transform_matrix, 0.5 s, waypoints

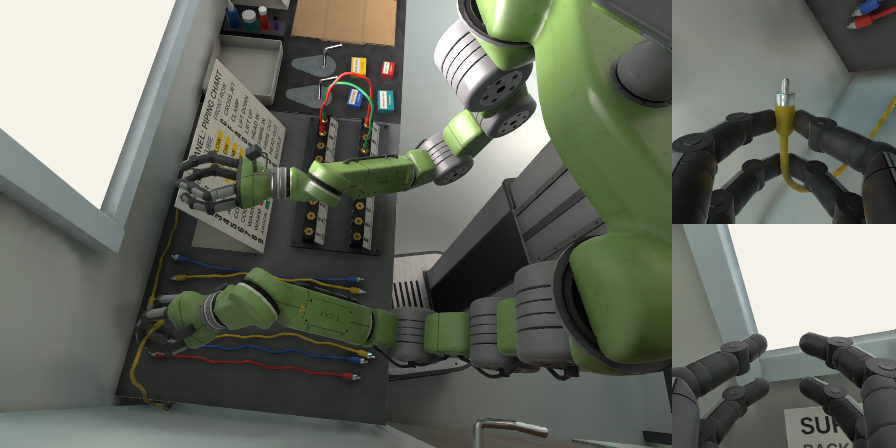R 585 -139 1114, 99 -7 9, -5 -98 -21, 22, tips 19 -19 147, 18 19 147, -18 19 147, -18 -19 147. L 675 104 1016, 85 2 -52, -36 74 -56, 6, tips 19 11 145, 18 -11 145, -18 -3 145, -18 5 146. Base. Camera 379 247 1776, -7 -38 -92, -99 12 3
right matrix: -0.104 -0.051 0.993 0.585 -0.200 -0.977 -0.071 -0.139 0.974 -0.206 0.091 1.114; gripper: 0.022; thumb: 0.019 -0.019 0.147; index: 0.018 0.019 0.147; middle: -0.018 0.019 0.147; ring: -0.018 -0.019 0.147
left matrix: -0.376 -0.364 0.852 0.675 -0.667 0.744 0.024 0.104 -0.643 -0.560 -0.523 1.016; gripper: 0.006; thumb: 0.019 0.011 0.145; index: 0.018 -0.011 0.145; middle: -0.018 -0.003 0.145; ring: -0.018 0.005 0.146
base: 0.000 0.000 0.000

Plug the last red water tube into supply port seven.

right matrix: -0.104 -0.051 0.993 0.585 -0.201 -0.977 -0.071 -0.139 0.974 -0.207 0.091 1.114; thumb: 0.019 -0.020 0.147; ring: -0.018 -0.020 0.147
left matrix: -0.366 -0.322 0.873 0.678 -0.647 0.763 0.010 0.106 -0.669 -0.561 -0.487 1.024; gripper: 0.000; thumb: 0.019 -0.022 0.123; index: 0.018 0.034 0.111; middle: -0.018 0.040 0.108; ring: -0.018 -0.039 0.108
